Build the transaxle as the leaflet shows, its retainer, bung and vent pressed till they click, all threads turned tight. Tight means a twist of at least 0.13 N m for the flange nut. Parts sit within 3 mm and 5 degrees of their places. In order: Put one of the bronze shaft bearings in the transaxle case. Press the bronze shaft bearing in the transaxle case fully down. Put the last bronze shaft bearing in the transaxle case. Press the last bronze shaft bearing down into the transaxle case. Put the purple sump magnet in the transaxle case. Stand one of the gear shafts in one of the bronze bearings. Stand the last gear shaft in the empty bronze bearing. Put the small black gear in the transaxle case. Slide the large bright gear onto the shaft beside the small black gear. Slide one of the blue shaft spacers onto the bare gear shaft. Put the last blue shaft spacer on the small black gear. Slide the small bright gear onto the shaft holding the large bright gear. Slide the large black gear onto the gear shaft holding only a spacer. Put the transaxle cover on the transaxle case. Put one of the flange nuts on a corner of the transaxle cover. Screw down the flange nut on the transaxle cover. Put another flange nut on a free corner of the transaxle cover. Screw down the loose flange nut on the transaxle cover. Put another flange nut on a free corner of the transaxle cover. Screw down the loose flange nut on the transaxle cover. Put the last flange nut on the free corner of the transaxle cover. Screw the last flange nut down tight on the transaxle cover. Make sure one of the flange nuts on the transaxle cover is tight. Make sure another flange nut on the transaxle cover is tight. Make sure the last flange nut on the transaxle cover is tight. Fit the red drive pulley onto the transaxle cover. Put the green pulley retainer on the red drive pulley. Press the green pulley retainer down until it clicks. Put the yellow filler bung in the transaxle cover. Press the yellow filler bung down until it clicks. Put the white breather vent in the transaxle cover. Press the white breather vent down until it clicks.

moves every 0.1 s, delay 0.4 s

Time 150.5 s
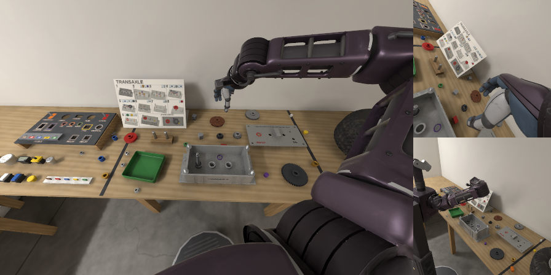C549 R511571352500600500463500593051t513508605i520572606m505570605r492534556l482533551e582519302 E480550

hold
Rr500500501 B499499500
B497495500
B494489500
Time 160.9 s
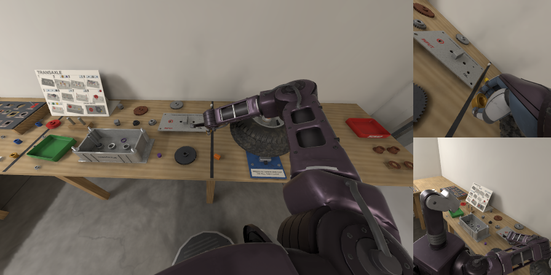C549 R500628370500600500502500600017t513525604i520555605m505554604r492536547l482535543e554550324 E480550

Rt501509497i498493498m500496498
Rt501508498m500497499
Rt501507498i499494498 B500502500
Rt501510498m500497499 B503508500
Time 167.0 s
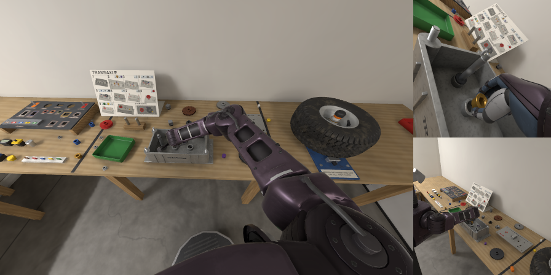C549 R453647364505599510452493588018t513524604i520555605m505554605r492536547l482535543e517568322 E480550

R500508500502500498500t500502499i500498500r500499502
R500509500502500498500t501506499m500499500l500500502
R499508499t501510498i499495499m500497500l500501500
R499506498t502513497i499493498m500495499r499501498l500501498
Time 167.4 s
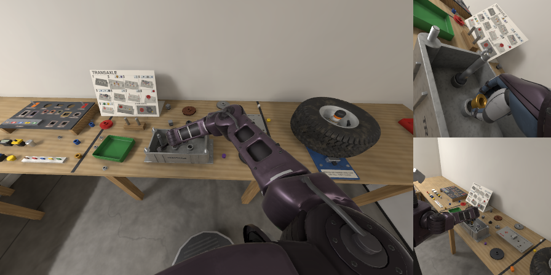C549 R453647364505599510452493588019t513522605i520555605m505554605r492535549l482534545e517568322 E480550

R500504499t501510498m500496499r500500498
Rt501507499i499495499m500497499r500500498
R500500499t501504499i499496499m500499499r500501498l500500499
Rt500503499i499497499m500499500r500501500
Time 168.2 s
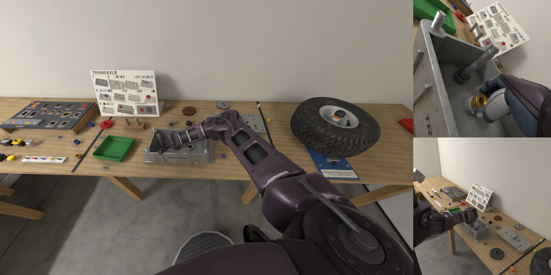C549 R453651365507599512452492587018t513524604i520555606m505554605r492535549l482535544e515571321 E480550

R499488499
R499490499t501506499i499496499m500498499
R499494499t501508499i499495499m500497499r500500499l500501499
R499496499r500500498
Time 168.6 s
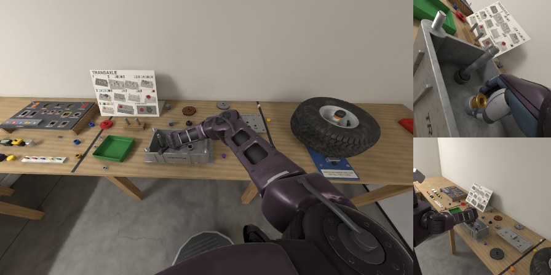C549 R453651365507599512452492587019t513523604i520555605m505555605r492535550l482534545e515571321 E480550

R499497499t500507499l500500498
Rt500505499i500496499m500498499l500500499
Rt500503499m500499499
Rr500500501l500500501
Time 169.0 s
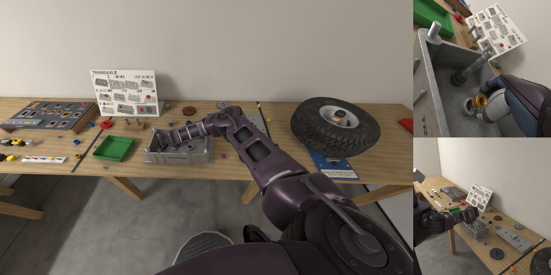C549 R453647365507599512452492587019t513523604i520555605m505554605r492535550l482534546e516568322 E480550

Rt500502499i500498499m501500500r500500502
Rt500503499l500499502
Rt501506499i499497499m500499500
Rt501509498i499495499m499497499
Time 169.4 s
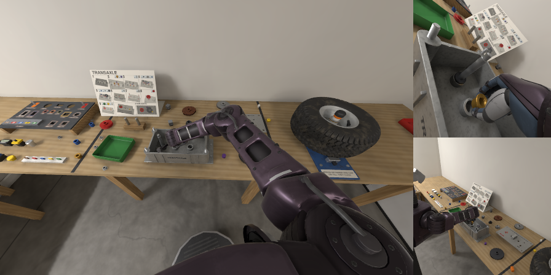C549 R453647365507599512452492587019t513523605i520555605m505554605r492535549l482534544e516568322 E480550

Rt501512497i499494498m499495498r500500498l500501498
Rt501510498i499494499l501501498
Rt501509498m500496499
Rt501506498i499495499m500498499r499501498l500501498
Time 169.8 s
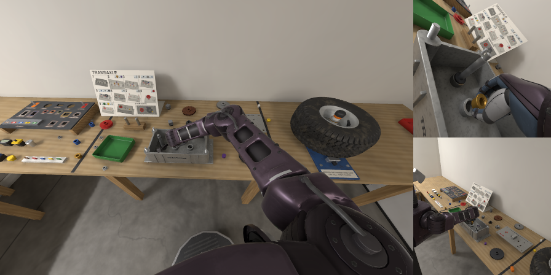C549 R453647365507599512452492587019t513523604i520555605m506555605r492535551l482533546e516568322 E480550

R500502498502500499500t501505499i499496499l500501499
R500506498504500498500t501504499m500499499r499500500
R500508498504500497500m500499500r500499502l500499501
R499508498503500498500t501505499l500499502
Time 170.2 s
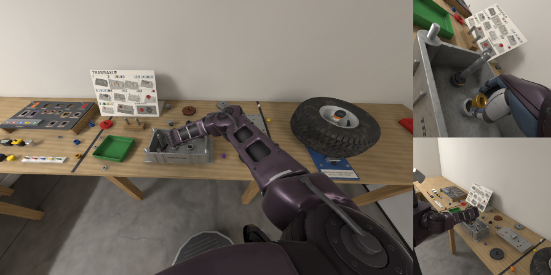C549 R453647365507599512452492587018t513524604i520555605m505554605r492535549l482534544e516568322 E480550

R500507498t501506499
R500505499
hold
Rt500504499
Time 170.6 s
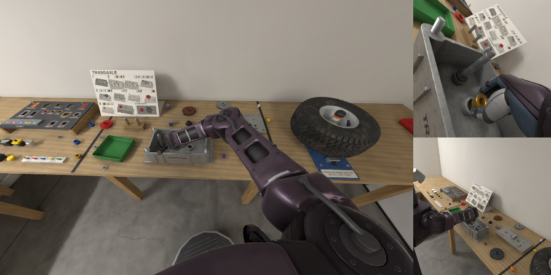C549 R453649365509598516452490587019t513523604i520555605m505554605r491535548l482535544e515570321 E480550

Ri500497499
Rr500500501
hold
Rt501506499i499496499m500498499
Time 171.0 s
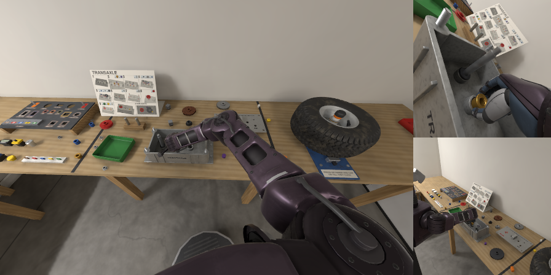C549 R454651365510598518452489587019t513523604i520555605m505554605r491535550l482534545e514571321 E480550

R499500499t501507499r500500499
R499501499i499495499l501500499
Rm500497499r500501498
Rt502507498
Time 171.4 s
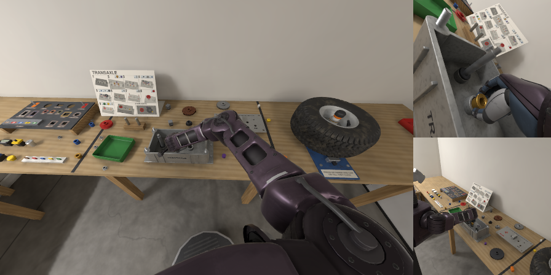C549 R454651365510598517452489587019t513523604i520555605m505554605r491535550l482534545e514571321 E480550

Rl500501499
Rt502506499m500498499
Rt501504499i500497499
Rt500501500i500499500m500499500l500499500
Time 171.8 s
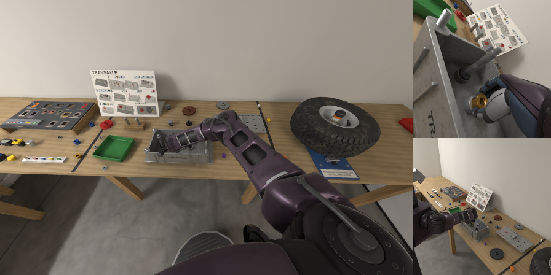C549 R453651365510598518452489587018t512523604i520555605m505554605r491535549l482534545e514572321 E480550

Rt500499500i500502500m500502500
Rt500496500i500504500m500504500
Rt500493500i500507500m500507500r500500501l501500501
Rt500487500i500511499m500511500l500500501
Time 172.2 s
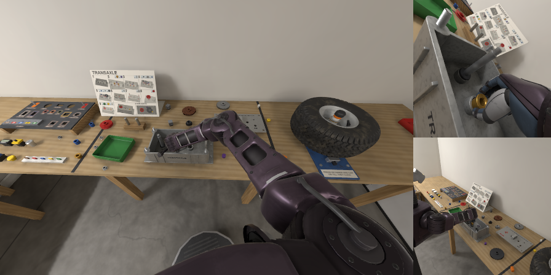C549 R453651365510598518452489587018t512523604i520555605m505554605r492536548l482535544e514572321 E480550

Rt501487500i500508500m500508500r500498503l501499504
Rt501493500r500498503l500499504
Rt500499500r500499502l500500503
Rt500502500r500500502l500500501
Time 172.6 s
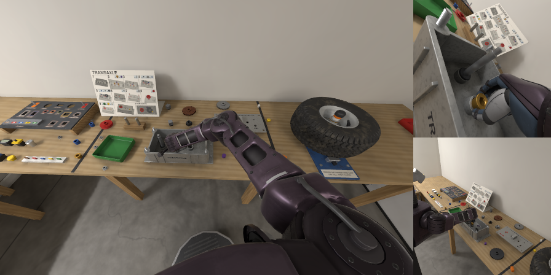C549 R453651365510598517452489587025t512520604i520559605m505558605r492536549l482534544e514572321 E480550

R500498499l500500501
R500496499497500501500r500500502
R500493499494500503500r500500502l500500501
R500490500492500505500
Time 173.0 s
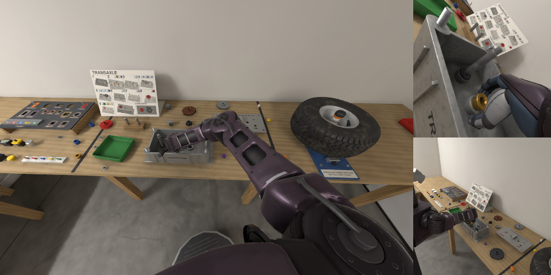C549 R453652365510598517452489587044t513510604i520567605m505566605r492534552l482533548e514572320 E480550

R500489500492499505500r500500502l501500501
R500491500493499504500r500500501
R500492500494500503500
R499493500495500502500
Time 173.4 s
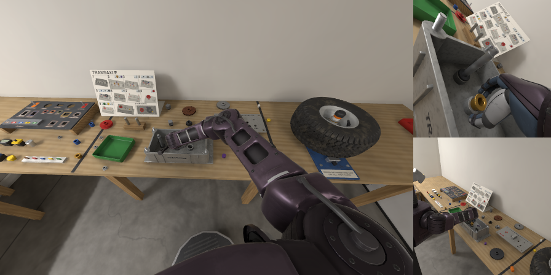C549 R453650365507599512452493587042t513511604i520567605m505566605r492534554l482533549e515570321 E480550

R498494499497500502500
hold
hold
hold
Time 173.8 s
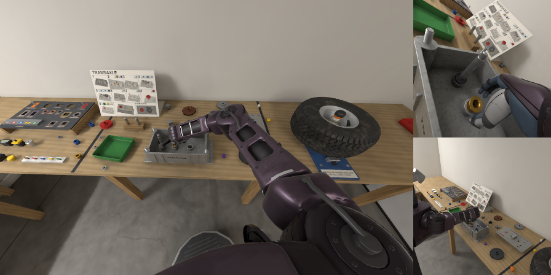C549 R453646365501600502452499588042t513511604i520567605m505566605r492534555l482533550e518567323 E480550

Rt500505500i500495500m500496500
hold
Rt500505500i500495500m500496500
Rt500504500i500495500m500496500
Rt500504500i500495500m500496500
Ri500495500m500496500
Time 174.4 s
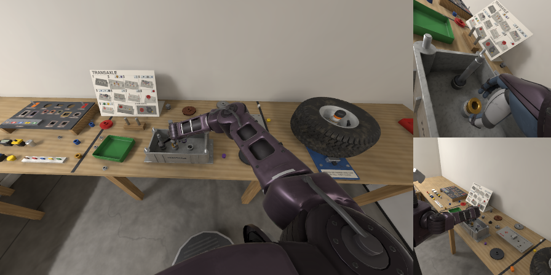C549 R453645365500600500452500587041t513512604i520566605m505566605r492534555l482533550e519566323 E480550

Rt500503500i500494500m500496500
Rt500503500i500494500m500496500
Rt500503500i500494500m500496500
Rt500504500i500494499m500496500
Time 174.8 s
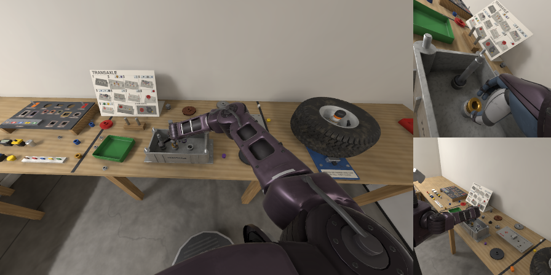C549 R453645365500600500452500587029t513518604i520559605m505560605r492534555l482533550e519566323 E480550

Rt500504500i500494499m500496500
Rt500504500i500495500m500496500
Rt500504500i500496500m500496500
Rt500504500i500496500m500496500
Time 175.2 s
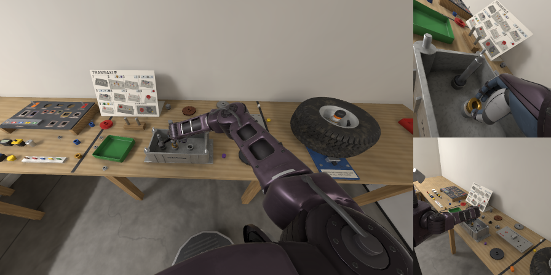C549 R453645365500600500451500587020t513521604i520552606m505555605r492534555l482533550e519566323 E480550

Rt500504500i500496500m500496500
Rt499504500i500497500m500496500
Rt499504500m500496500
Rt500504500m500495500
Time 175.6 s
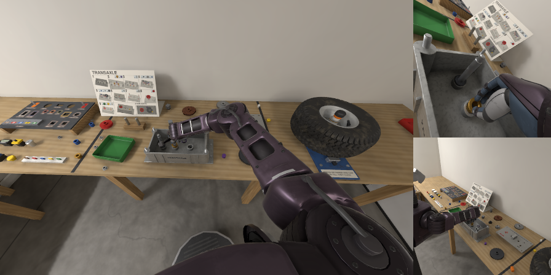C549 R453645365500600500451500587009t513526604i520546605m505550605r492534555l482533550e519566323 E480550

Rt500504500
R499501498t500505500
R500503498t500502500
R500505499t501506498i499497499m500497499r500500499l500500499
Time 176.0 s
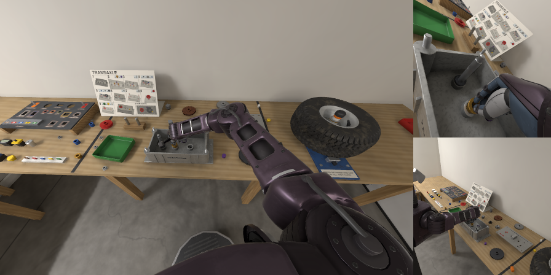C549 R453645365500600500451500587001t512531604i520542605m505545605r492534555l482533550e519566323 E480550

R500507499t501510496i498494498m500494497r500500497l500500498
R500508499t501511496
R500509499t500504499i499498500m500499500l501500498
R501511499r500500498l500500498
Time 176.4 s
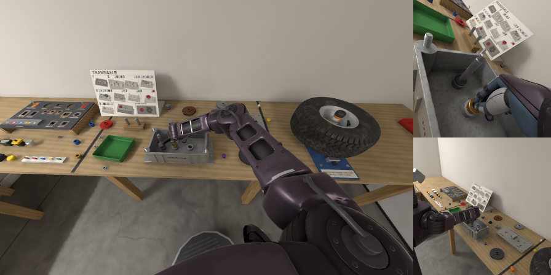C549 R453646365500600500451500587000t513534605i520542605m505542605r492534555l482533550e518567323 E480550

R501512499r500500498
R501514499r500501498
R502514498t501510497i500498499m500499500l500501499
R502512498t501512495m500498499r500501499l500501499
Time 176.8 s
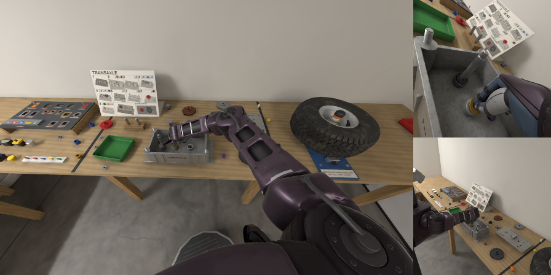C549 R453648365500600500451499587000t513534604i519540605m506540604r492534553l482533548e518569323 E480550

Rt501511496i499497499r500501498l500501498
Rt501511496
R501508498t502513495m499497499r500501498l500501498
R501509498i499497498
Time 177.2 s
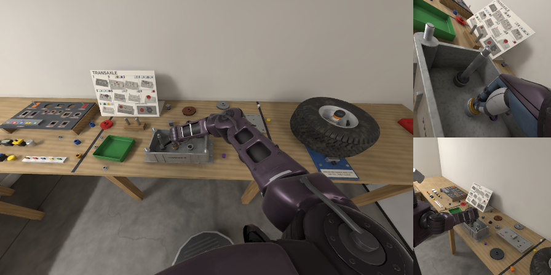C549 R453650366499600501451499587000t512534605i519539605m505539604r492534551l482533546e517570323 E480550

R502512499r500501498
R503515499l500500499
R503518498
R503519498i499497499
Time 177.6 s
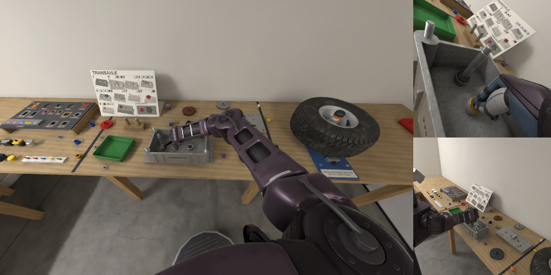C549 R453650366499600501451499587000t512535604i519539605m505539603r492535549l482535544e517571322 E480550

R504519497
hold
Rt502512496
Rt501506498i500500501m501500500r499500499l500501499
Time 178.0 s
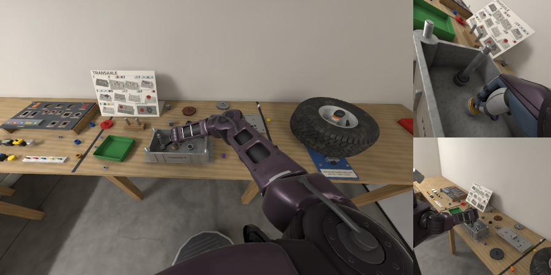C549 R453651367498600501452498588000t512535604i519539604m504538603r492536547l481535543e517571323 E480550

R503516497t501504499i501502501m500502501r500500501l501500501
R503508497t501507497i499500500m500500501r500499502l501499502
R503497498t501512496i499497499m500497499
R502482499
R500466499r500501499l500500499
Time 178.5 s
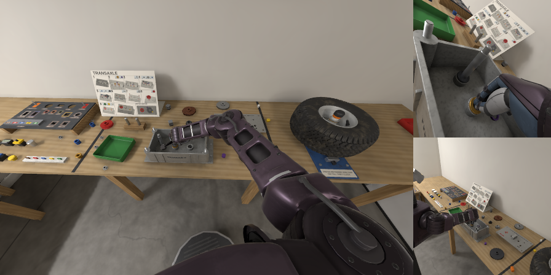C549 R453651367498600501452498588000t512535604i519538604m505538603r492536547l481535543e517571323 E480550

R500460498t501509496i498495498m499497498l500501499
R500462498t501507497i499497498r500500499
R499468498t501508497i499496499
R499474499t501511496i498495498m500496498
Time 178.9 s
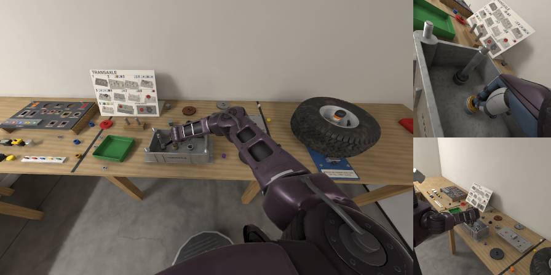C549 R454648365500600500452500587000t513536604i520541605m505540604r492535549l482534544e519568322 E480550

R499480499
R500487499t500505499i499497499m500499500r499501499l500500499
R499494498t500502499i500498499r499500500l500499500
Rm499500500r500499502l500499501
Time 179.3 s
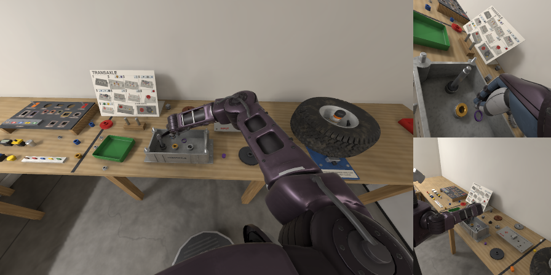C549 R454632365500600500452500587000t513536604i520541605m504540604r492536548l482535543e523558326 E480550

R499499499t500502499m500500499r500499503l501499503
Rt500503499
R500497498m501499500
R499489496r500500501
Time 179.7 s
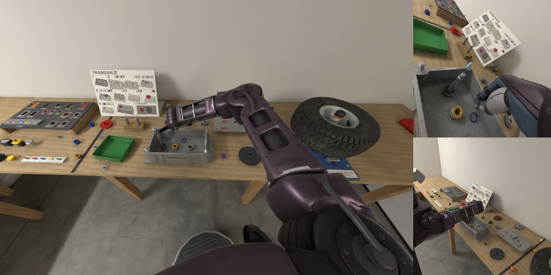C549 R454627365500600500452500587000t513536604i520542605m505540605r491536547l482535543e524554326 E480550

R497479494m500499500
R496471491
R496467490
R497469491
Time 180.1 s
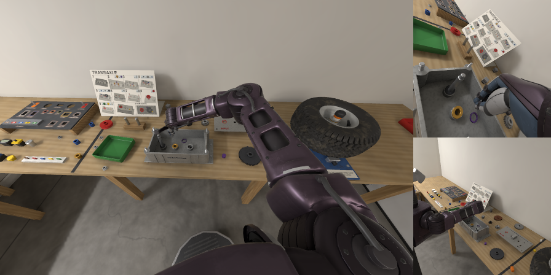C549 R454626365500600500451500587000t513536604i520542605m505541604r491535550l482534546e525553326 E480550

R497476493
R497482494
R498487495e498488499
R499493497e500492499
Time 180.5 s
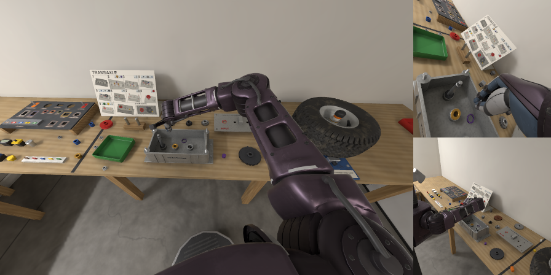C549 R453615362500600500452500587000t513536604i520542605m505541605r491535551l482534546e526546326 E480550

hold
hold
hold
R499500498499500500500
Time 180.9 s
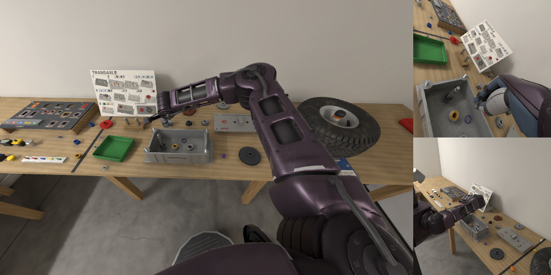C549 R452607360500600500452500588000t513536604i520542605m505541605r491535551l482534546e527541326 E480550

R497500495497502502500
R493501490493504506500e499500500
R489501485489507510500e500500500
R485500480484510513500e499500500
R481499476479513516500e499501500
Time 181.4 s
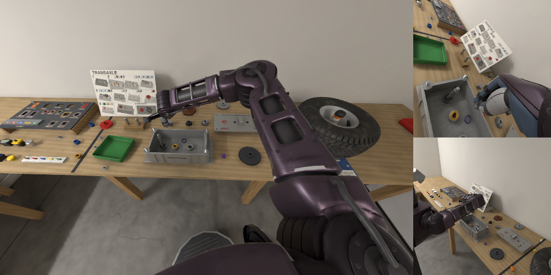C549 R452606360500600499451500587000t513536604i520542605m505541605r491535551l482534546e527540326 E480550

R477497473474517519500e498501500
R474492471470521521500e499501500
R472486471465524523500e500501500
R469480472460528524500e499502500
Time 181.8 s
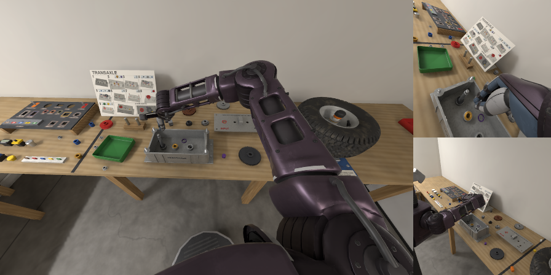C549 R448607354486598484460509591000t513536604i520542605m505541605r491535551l482534546e526540326 E480550

R469475477456531524500e499502500
R470470483452534524500e500502500
R471467491447537523500e499502500
R474465499443539523500e500502500
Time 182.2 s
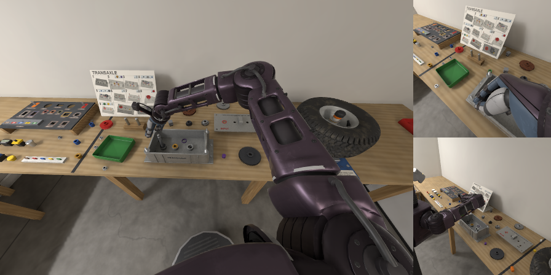C549 R436603342450574455480540589000t513536604i520542605m505541605r491535551l482534546e526540326 E480550

R479467509440540522500e500503500
R485471517438540520500
R491477524435541520500
R497486528434541519500
